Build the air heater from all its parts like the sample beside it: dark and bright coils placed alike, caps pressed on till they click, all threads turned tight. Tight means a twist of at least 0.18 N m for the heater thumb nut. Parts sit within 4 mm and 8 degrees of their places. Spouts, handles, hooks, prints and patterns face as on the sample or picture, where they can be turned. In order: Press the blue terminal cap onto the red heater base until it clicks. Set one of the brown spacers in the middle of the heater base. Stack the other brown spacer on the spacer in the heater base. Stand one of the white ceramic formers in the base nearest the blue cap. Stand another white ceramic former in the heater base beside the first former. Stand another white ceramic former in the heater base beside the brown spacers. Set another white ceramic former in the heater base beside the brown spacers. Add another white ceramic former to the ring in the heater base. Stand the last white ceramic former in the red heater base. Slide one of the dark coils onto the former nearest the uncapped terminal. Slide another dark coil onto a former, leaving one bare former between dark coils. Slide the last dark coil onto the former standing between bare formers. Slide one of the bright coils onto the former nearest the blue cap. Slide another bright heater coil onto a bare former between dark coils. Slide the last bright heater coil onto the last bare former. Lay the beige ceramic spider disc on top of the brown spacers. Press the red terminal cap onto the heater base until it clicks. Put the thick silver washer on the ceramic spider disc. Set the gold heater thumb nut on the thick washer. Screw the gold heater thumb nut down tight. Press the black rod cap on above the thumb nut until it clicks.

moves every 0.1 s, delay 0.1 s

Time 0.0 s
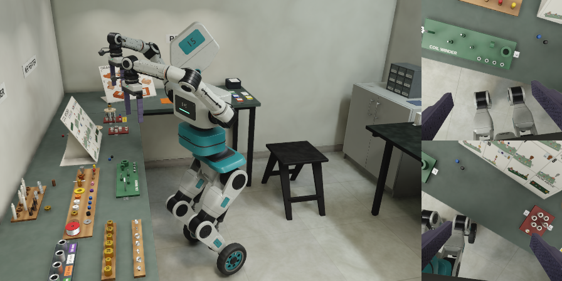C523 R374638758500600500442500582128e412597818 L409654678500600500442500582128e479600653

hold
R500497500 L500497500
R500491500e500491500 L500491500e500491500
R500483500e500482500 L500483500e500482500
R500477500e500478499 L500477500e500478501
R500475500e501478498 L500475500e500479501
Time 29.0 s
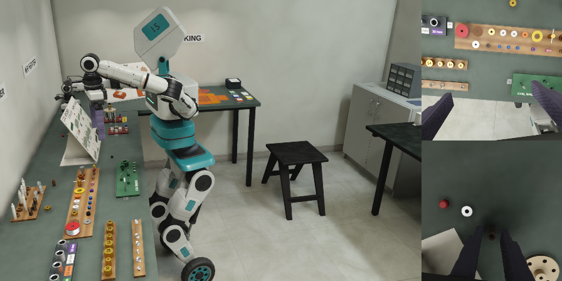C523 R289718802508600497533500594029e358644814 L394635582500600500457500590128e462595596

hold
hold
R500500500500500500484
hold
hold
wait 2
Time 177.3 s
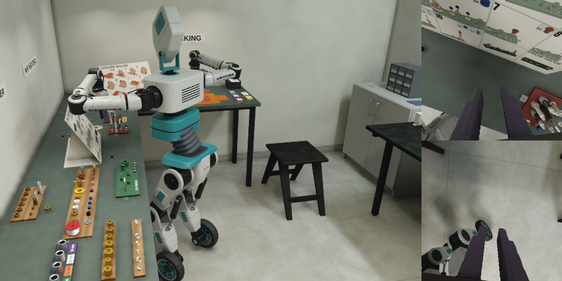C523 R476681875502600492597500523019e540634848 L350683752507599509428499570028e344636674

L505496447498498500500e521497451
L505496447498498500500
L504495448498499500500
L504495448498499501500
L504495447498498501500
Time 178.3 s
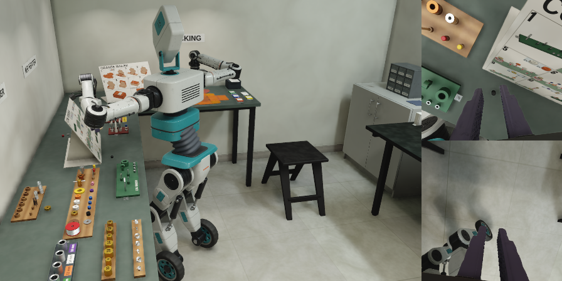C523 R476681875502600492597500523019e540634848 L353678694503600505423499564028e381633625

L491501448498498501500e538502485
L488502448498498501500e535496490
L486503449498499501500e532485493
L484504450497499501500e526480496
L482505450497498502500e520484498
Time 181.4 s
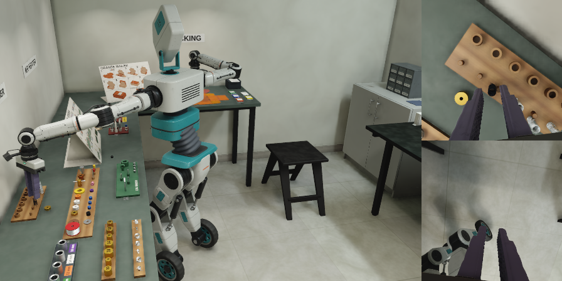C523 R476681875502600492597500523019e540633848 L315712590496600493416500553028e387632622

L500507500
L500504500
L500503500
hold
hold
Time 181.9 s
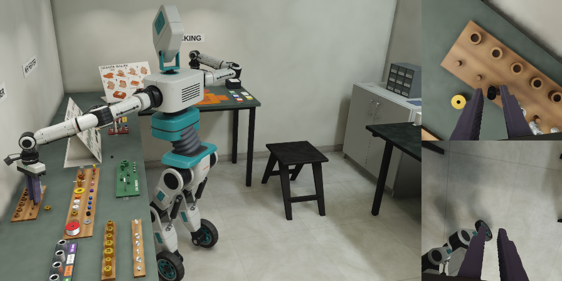C523 R476681875502600492597500523019e540633848 L315716590496600493416500553028e386633623

L500500500500500500484
hold
hold
hold
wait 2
L500494500
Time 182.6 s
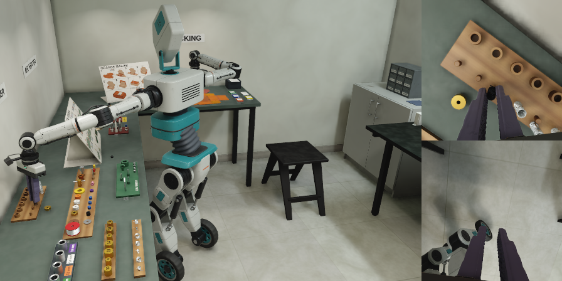C523 R476681875502600492597500523019e540633848 L315716590496600493416500553015e386633623

L500485500
L500473500
L500463500
L501457500
L501454501
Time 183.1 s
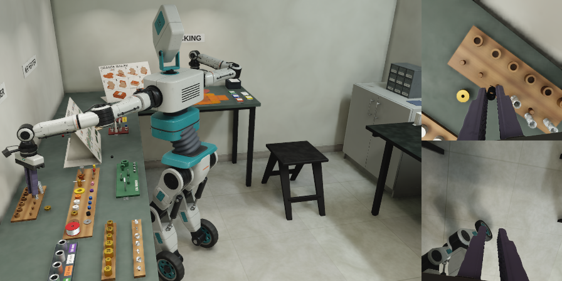C523 R476681875502600492597500523019e540633848 L315705590496600493416500553015e388631622

L504455506500501500500
L509458512500503500500e511497496
L519469522500506500500e524497491
L527482534500509500500
R500500500 L532493539501510499500
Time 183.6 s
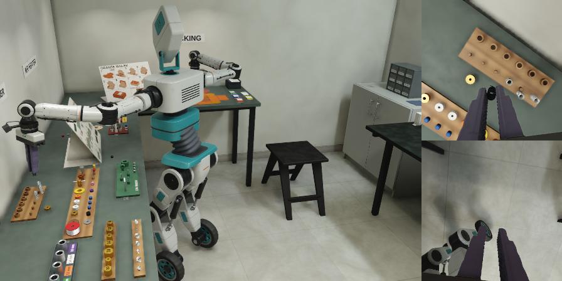C523 R476681875502600492597500523019e540633848 L320682595495600493418500557015e394629619

L534499542501511499500
R500500500 L533501544501511499500
L533502544502511499500e531503497
L531502544502511499500e524503499
L529501546501511499500e520501500
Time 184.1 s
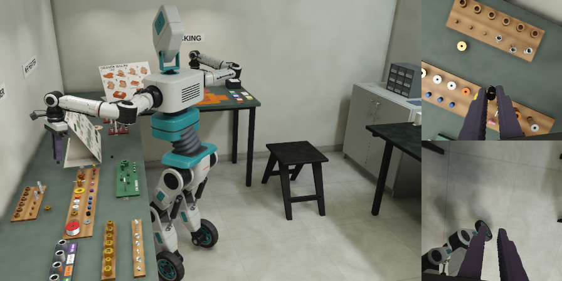C523 R476681875502600492597500523019e540633848 L337680618493600493431500573015e416626616

L526501548501512499500e515502500
L523501549502512499500e509503500
L520501551502512499500e500504500
L516501552501512499500
L512501553501513499500
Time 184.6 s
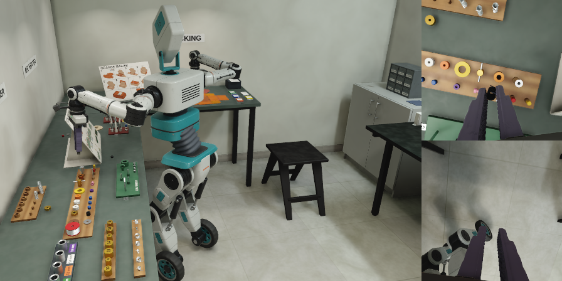C523 R476681875502600492597500523019e540633848 L351680646492600495451500587015e422628616

L509501554501513499500
L504501555501512499500
L501501555501512499500
L500501554501513499500
L499501553501512499500
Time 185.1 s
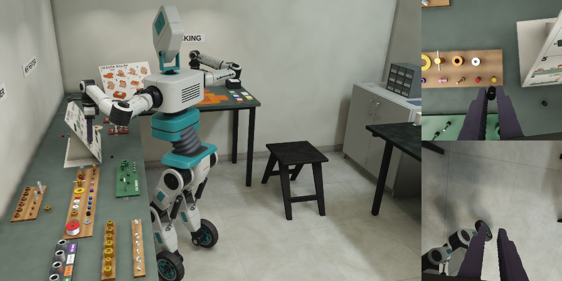C523 R476681875502600492597500523019e540633848 L354680673492600497470501595015e405628617

L498500553501512500500
L498500553501512500500
L498500553501512500500
L498500553501512500500
L498500553501512500500e451510548
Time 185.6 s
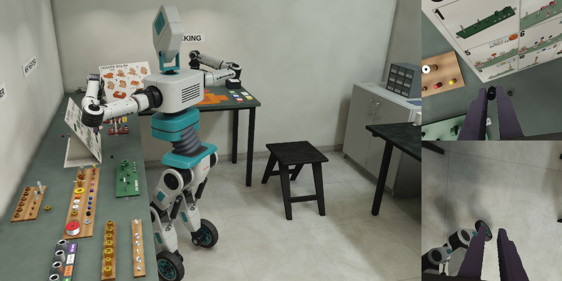C523 R476681875502600492597500523019e540633848 L354680702492600499493500600015e371634632

L498500553500512500500e457507551
Re500501499 L498500553500512500500e465499551
Re500501499 L499500554501513500500e473489547
Re500500499 L498500553501512500500e479482545
L498500552501512500500e484484545
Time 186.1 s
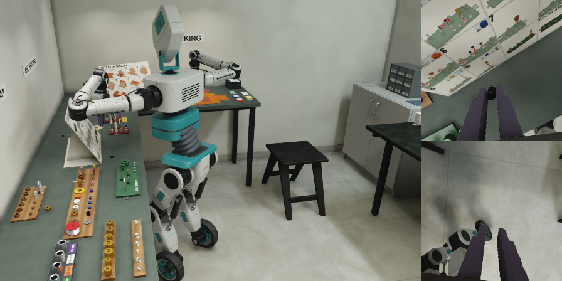C523 R476681875502600492597500523019e540633848 L353680732493600501517501599015e349636660

Re500498499 L498500553501512501500e487485544
L498499553501512501500e490490546
L498499553502512500500e494493547
L498501553501512500500
L497500553501512500500
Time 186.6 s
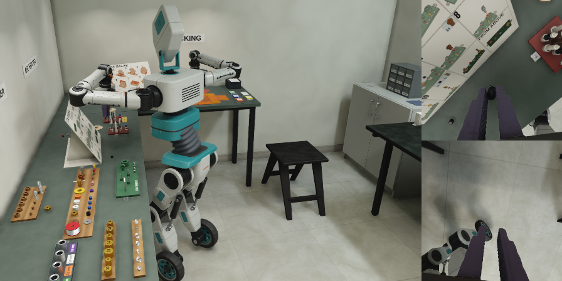C523 R476681875502600492597500523019e540633848 L352680761493600502539501592015e342628687

L498500553501513500500
L498501553502513500500
L498500553502512500500
L498500553501512500500
L498502552501512501500
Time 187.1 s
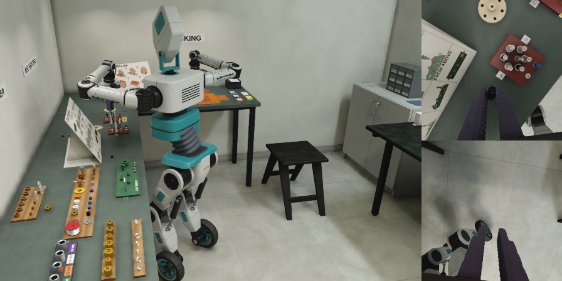C523 R476681875502600492597500523019e540633848 L351680790494600504559500581015e345627714

L498508547501511501500
L498515540501509500500
L498525527502506500500
L498531514502503500500
L498526504501501500500
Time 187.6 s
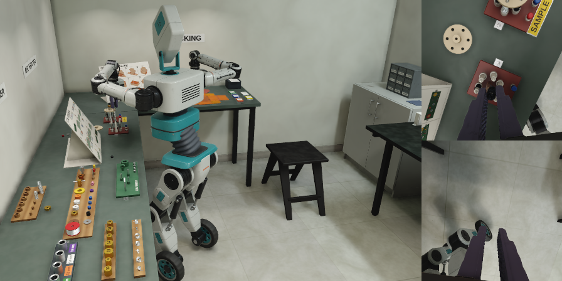C523 R476681875502600492597500523019e540633848 L350686813495600505573500569015e354629735

L500517501
L500509500
hold
hold
L500500500
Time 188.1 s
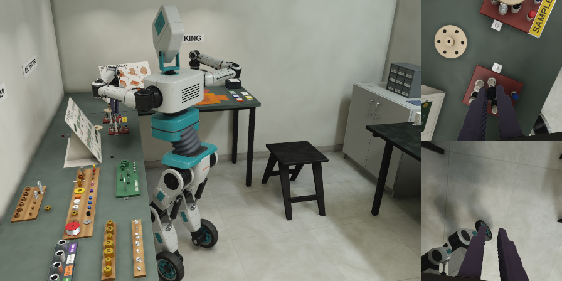C523 R476681875502600492597500523019e540633848 L350695815495600506573500568015e354634736

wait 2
L500504499
L500509499
L500512499
L500513500
L500511500
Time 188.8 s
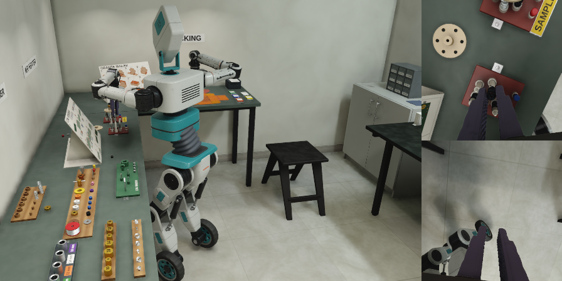C523 R476681875502600492597500523019e540633848 L350698814495600506573500568015e354635735

L500509500
L500512500
L500517500
L500520500
L500520500
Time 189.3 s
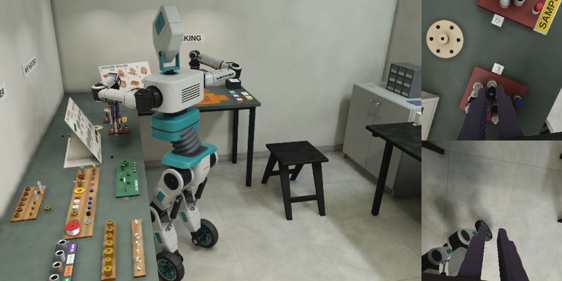C523 R476681875502600492597500523019e540633848 L350705814495600506573500568015e354639735

L500515500
L500509500
hold
L500501500
hold
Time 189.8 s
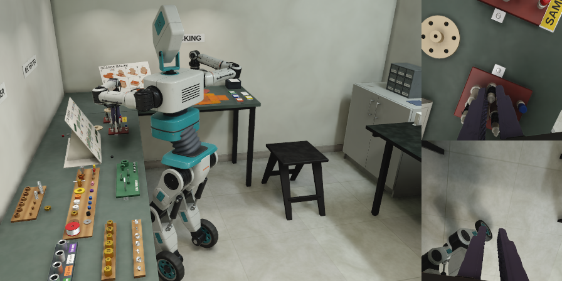C523 R476681875502600492597500523019e540633848 L350712814495600506573500568015e354642735

hold
hold
hold
L500501500
hold
hold
L500501500500500500510
L500501500500500500505
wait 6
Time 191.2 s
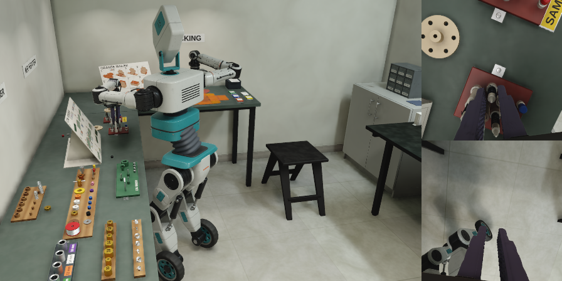C523 R476681875502600492597500523019e540633848 L350712814495600506573500568020e354642735

L500493500
L500484500
L500472500
L499461499
L498455495500498500500
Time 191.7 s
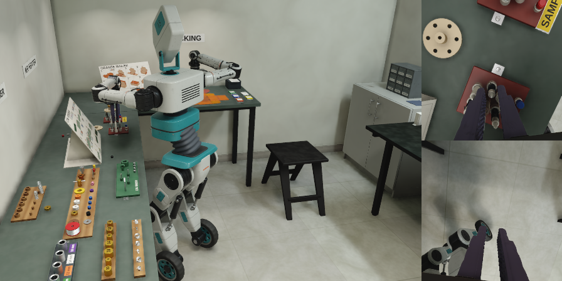C523 R476681875502600492597500523019e540633848 L350705814495600506573500568020e354639735

L495455489500496500508
L489462476500491500500
L484469463499485500500
L481472457499483499500
L481474457500483499500
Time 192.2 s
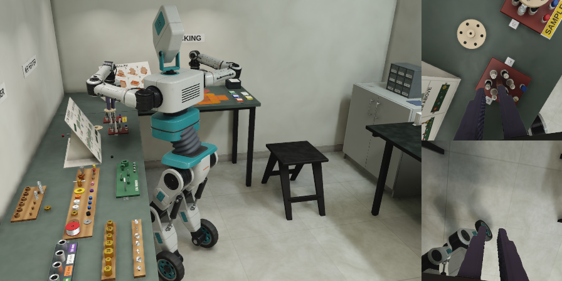C523 R476681875502600492597500523019e540633848 L345683804493600505563500578028e349628726

L481475456500482500500
L481475456499482500500
L480476456499483499500e496481463
L480476456499483499500e499478463
L480477455499482500500e501481464
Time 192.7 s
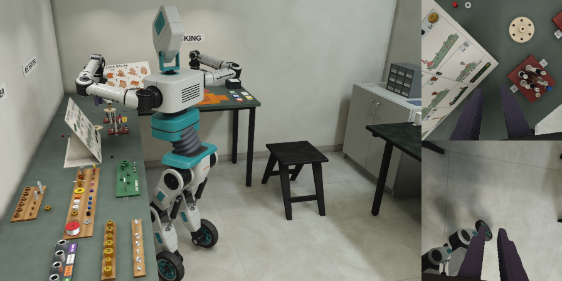C523 R476681875502600492597500523019e540633848 L333668777492600503530499595028e344618700

L479478455499482500500e503483464
L478479455500482499500e506481465
L478480455500482499500e507486467
L478481454499482500500e507489471
L478482454499483500500e508489473
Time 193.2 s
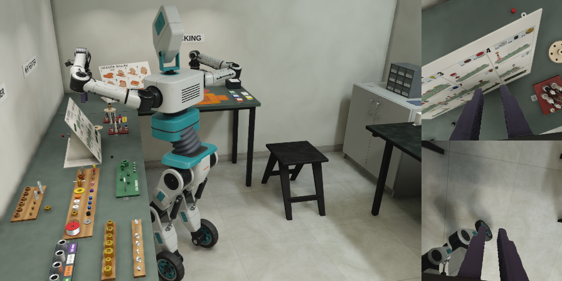C523 R476681875502600492597500523019e540633848 L321656752493600501496499600028e347610681

L478484454499482500500e511488472
L478488453499482500500e511491474
L479492453500482500500e509497475
L480497453500481500500
L482502453499481500500
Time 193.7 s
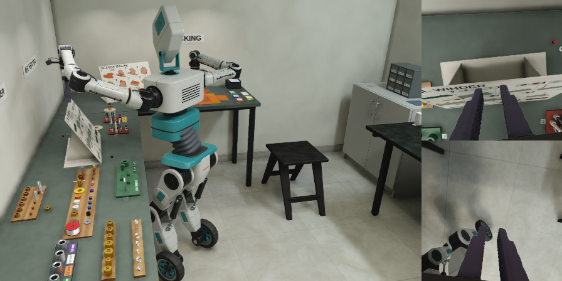C523 R476681875502600492597500523019e540633848 L310649728493600498465499594028e351607669

L484507454499481500500
L485512455500481500500
L486516455500481500500
L488520456499482500500
L490523456499482500500
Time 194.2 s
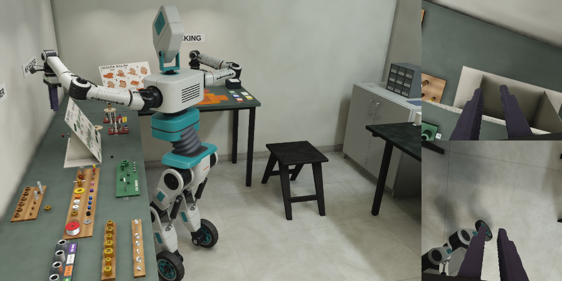C523 R476681875502600492597500523019e540633848 L301655700495600496431500572028e355615653

L493525456500481500500
L495525455500481500500
L497524454500481500500
L499523454501481500500
L501522453501482500500
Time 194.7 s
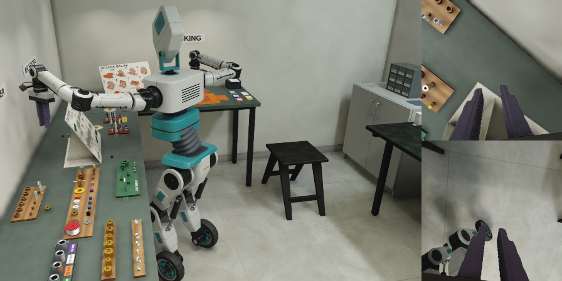C523 R476681875502600492597500523019e540633848 L298667677497600495411500546028e361622643

L503521452501482500500
L506521452501482499500
L509520452501481499500
L510519452501481500500
L510520452502482500500
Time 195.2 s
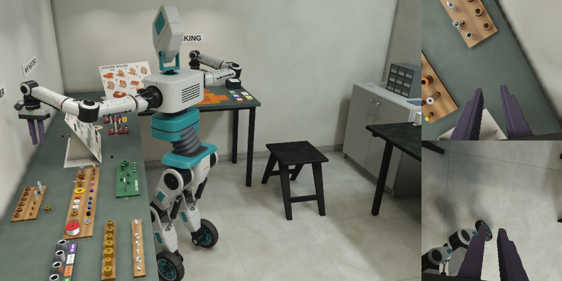C523 R476681875502600492597500523019e540633848 L300679651500600497401500511028e370631633

L510523453501483500500
L509526458501484500500
L506530470501489501500
L504534482500493501500
L502536491
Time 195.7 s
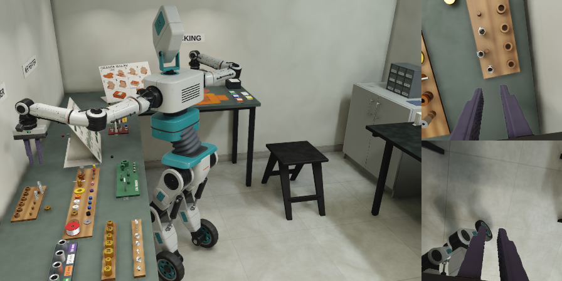C523 R476681875502600492597500523019e540633848 L305693628500600501402500481028e379638626

L501534497500499500500e502505500
L500526499e501505500
L500516500
L501508500
L500504501
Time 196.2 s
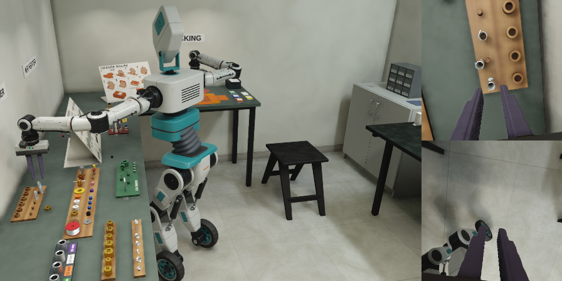C523 R476681875502600492597500523019e540633848 L306709625500600500402500478028e381640625

L499501501
hold
hold
hold
hold
L500505499
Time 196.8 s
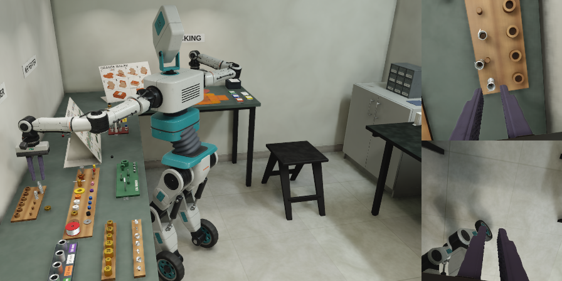C523 R476681875502600492597500523019e540633848 L306710625500600500402500478028e381640625

L500511499
L500513500
L500512500
L500508499
L500504500
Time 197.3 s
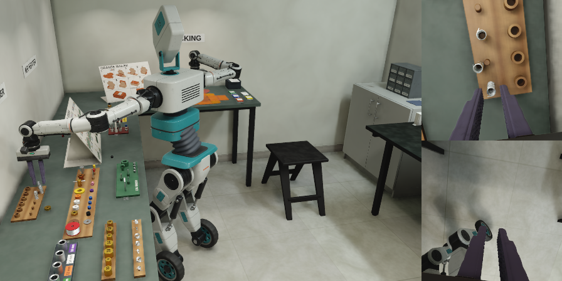C523 R476681875502600492597500523019e540633848 L306715625500600500402500478028e380639626

hold
hold
L500500500500500500484
hold
hold
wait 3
